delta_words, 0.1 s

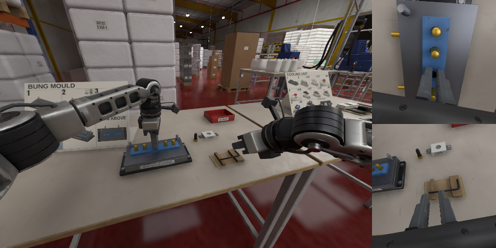R 167 249 349, -26 67 70, 94 0 35, 18. L -116 301 426, 0 100 0, 10 0 -99, 9. Base. Head -5 27. Camera 1220, 0 45 89, 100 0 0

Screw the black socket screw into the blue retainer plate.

R right 0 L left 1 up 1 cw 28 close 9 B500500500 E500500
